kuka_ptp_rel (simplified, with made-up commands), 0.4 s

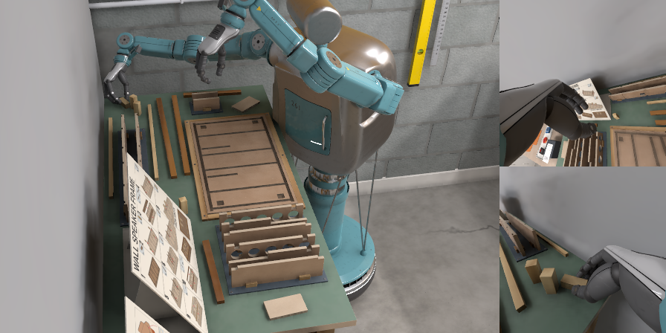R joints 40 65 15 33 93 -89 -32, 445 -639 15, 10 63 -77, 99 -16 0, 15, tips 15 33 124, 20 62 125, 4 63 125. L joints 132 -4 -60 54 65 -110 52, 546 -16 404, 0 0 -100, -100 0 0, 32, tips 15 -23 125, 21 -70 125, 4 -70 125. Torso joints 216. Base. Camera 1494 1064 1197, -56 -56 -61, -71 71 1

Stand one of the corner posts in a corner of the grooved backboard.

R: PTP_REL {A1 -1.53, A2 2.61, A3 2.10, A4 6.32, A5 0.96, A6 -2.22, A7 6.55}
R: GRIP(0.4)
R: SET_thumb({thumb_x -1.2, thumb_y -10.9, thumb_z 4.4})
R: SET_index({index_x 1.2, index_y 7.7, index_z 3.0})
R: SET_middle({middle_x -0.3, middle_y 4.0, middle_z 2.2})
L: PTP_REL {A1 -0.04, A2 0.10, A3 0.03, A4 0.18, A5 0.02, A6 -0.05, A7 0.06}
L: GRIP(31.2)
